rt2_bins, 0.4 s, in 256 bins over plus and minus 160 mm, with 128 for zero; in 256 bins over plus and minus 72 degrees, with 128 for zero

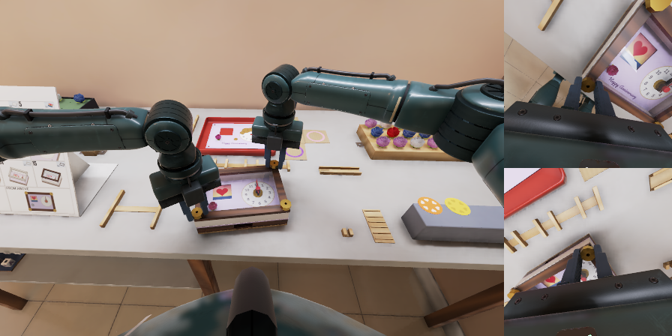R 528 -59 76, 0 -1 -100, -23 -97 0, 22. L 375 117 78, 0 -1 -100, 48 -87 0, 22. Base. Head 0 44. Camera 112 0 460, 72 0 -69, 0 -100 0

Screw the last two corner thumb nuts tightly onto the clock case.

0 128 128 128 128 128 43 254 128 128 128 128 128 43 254 128 128 128 128 128
